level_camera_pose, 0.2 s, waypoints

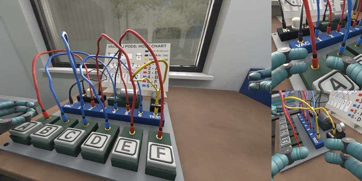R 238 60 174, -81 30 50, 55 9 83, 22, tips 0 -20 130, 12 19 131, -12 19 131. L -321 173 241, 70 24 67, 69 -3 -72, 25, tips 0 22 129, 12 -21 131, -12 -21 131. Base. Head 0 23. Camera 252, 0 39 92, 100 0 0
R559515293419530550555509583022t500500500i500500500m500500500 L420543310570524567569497428025t500500500i500500500m500500500 B500500500 E500500

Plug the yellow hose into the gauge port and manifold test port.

L421544313569521569572495431025
